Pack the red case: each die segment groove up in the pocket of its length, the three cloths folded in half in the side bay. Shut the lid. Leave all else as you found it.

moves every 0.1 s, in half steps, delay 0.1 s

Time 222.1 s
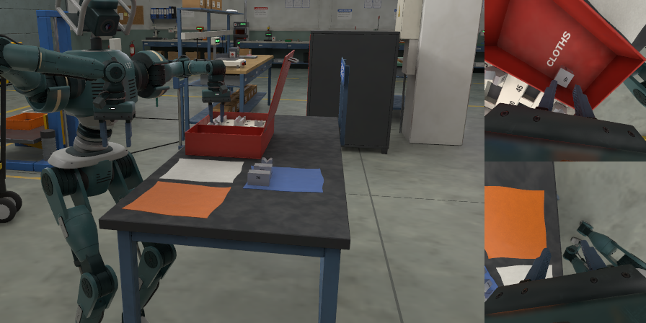C516 R408586590500600500400500500059e344518551 L475594722501600500402501482030e435546786

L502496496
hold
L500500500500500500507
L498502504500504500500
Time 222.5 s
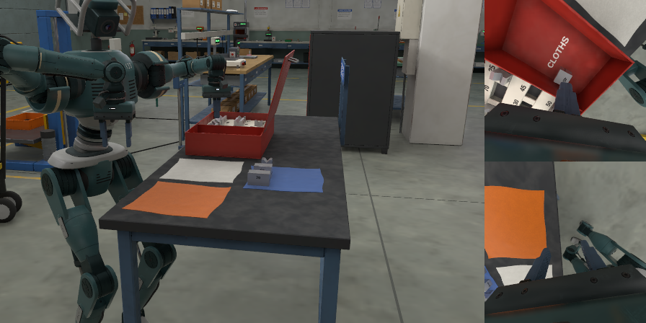C516 R408586590500600500400500500059e344518552 L475591721500600500402500482000e438546785

L499506508500510500528
L499512513500518500500
L499514517500522500530
L498514519500524500500
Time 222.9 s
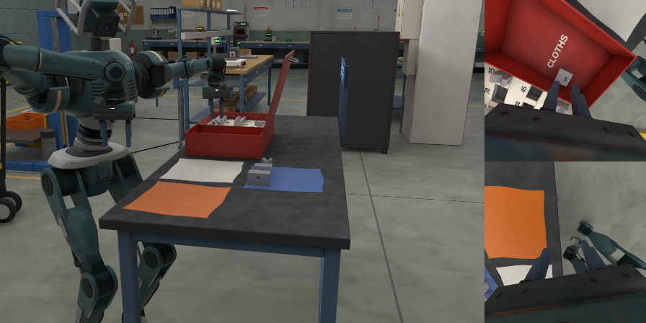C516 R408586590500600500400500500059e344518551 L475592722500600500401500490028e436546786

L500514520500526500521
L500512515500522500500
L499510513500514500500
L499506506500508500500
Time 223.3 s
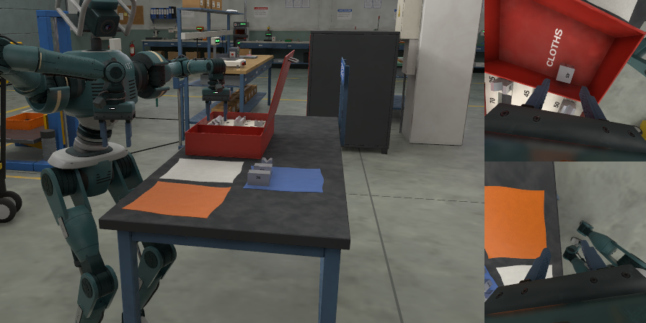C516 R408586590500600500400500500059e344518551 L475594726500600500400500506058e431546787

hold
L500500500
hold
hold
L500514500
